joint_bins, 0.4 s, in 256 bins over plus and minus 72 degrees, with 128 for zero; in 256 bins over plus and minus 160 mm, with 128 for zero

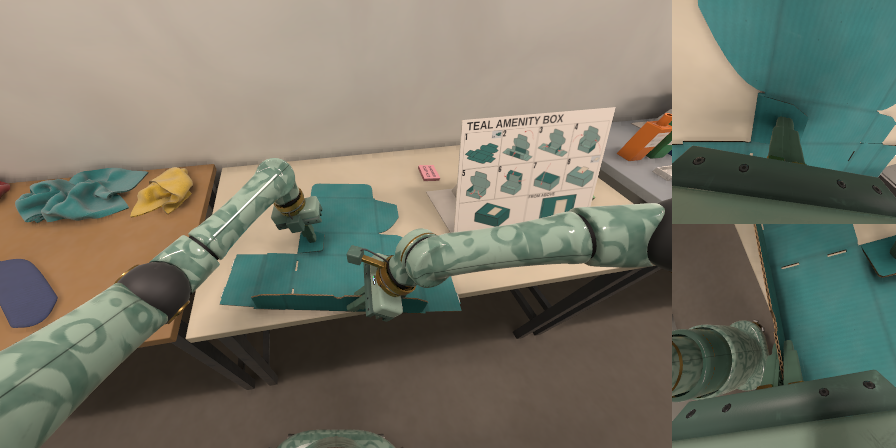R joints 87 36 -112 115 82 -46 8, 385 -38 819, 1 50 -87, 100 -3 0, 3. L joints 58 8 -43 62 83 -107 66, 578 66 804, 0 -28 -96, -2 -96 28, 0. Torso joints 301. Base. Head 0 49. Camera 159 0 1334, 66 0 -75, 0 -100 0

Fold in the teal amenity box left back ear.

128 128 128 128 128 128 128 0 138 119 120 121 126 111 145 125 128 128 128 128 128 128
